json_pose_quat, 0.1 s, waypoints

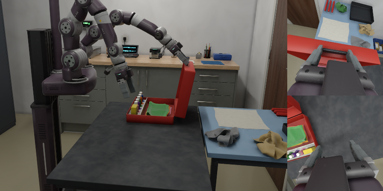R 336 -293 218, 31 -11 -94, -35 -94 0, 93. L 682 -39 336, 69 -16 -70, -23 -97 0, 80. Base. Camera 265 -1611 586, 10 96 -28, 99 -10 1
{"right": {"position": [0.336, -0.293, 0.218], "rotation": [0.029, 0.970, -0.175, 0.164], "gripper": 0.093}, "left": {"position": [0.682, -0.039, 0.336], "rotation": [0.044, 0.916, -0.106, 0.384], "gripper": 0.080}, "base": [0.000, 0.000, 0.000]}

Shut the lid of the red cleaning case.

{"right": {"position": [0.335, -0.292, 0.219], "rotation": [0.030, 0.970, -0.172, 0.169]}, "left": {"position": [0.669, -0.035, 0.338], "rotation": [0.043, 0.916, -0.106, 0.384], "gripper": 0.073}}
